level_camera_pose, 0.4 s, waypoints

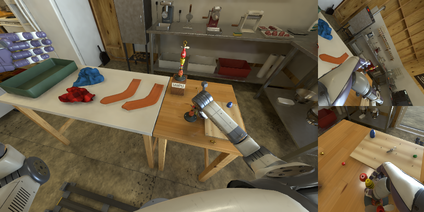R 239 558 486, -30 81 50, 93 37 -6, 16, tips 15 24 125, 15 67 126, 6 44 74, -10 40 66, -22 39 59. L -293 86 283, 97 -7 23, 22 -20 -96, 96, tips 15 12 123, 21 -106 124, 4 -106 125, -13 -107 122, -28 -104 102. Camera 1386, 0 73 69, 100 0 0
R560639372470581550593537494016t500500500i500500500m500500500r500500500l500500500 L427522321597493523522480404096t500500500i500500500m500500500r500500500l500500500

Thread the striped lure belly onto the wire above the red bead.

R560639372470581550593537494000t501505499i500493499l501500499
